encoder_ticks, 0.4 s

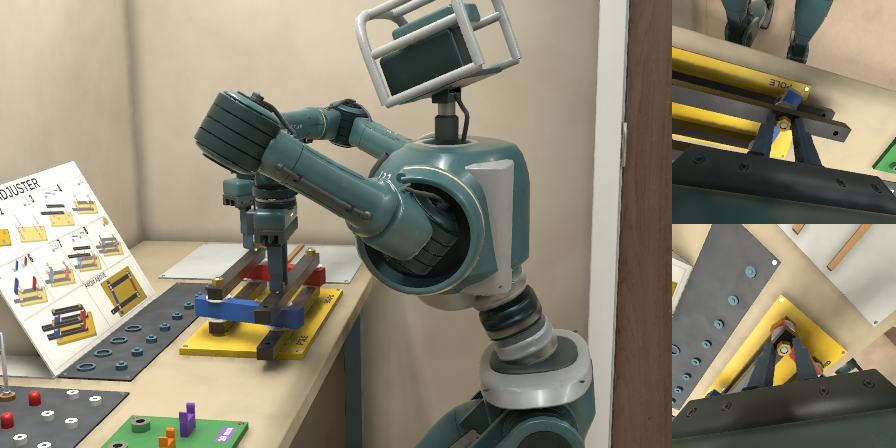R joints 110 44 -95 114 -73 93 -74, 397 -157 114, 0 0 -100, -60 -80 0, 25. L joints 130 38 -107 133 -61 76 90, 283 112 114, 0 0 -100, -5 100 0, 25. Torso joints 247. Base. Camera -96 1515 516, 19 -96 -21, -98 -19 -2
3300,2549,968,3342,1213,3101,1207,25,3530,2482,829,3564,1358,2916,3067,25,247,0,0,2048

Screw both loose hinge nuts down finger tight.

3267,2550,1009,3339,1202,3126,652,25,3617,2456,743,3563,1400,2854,3588,25,246,0,0,2048
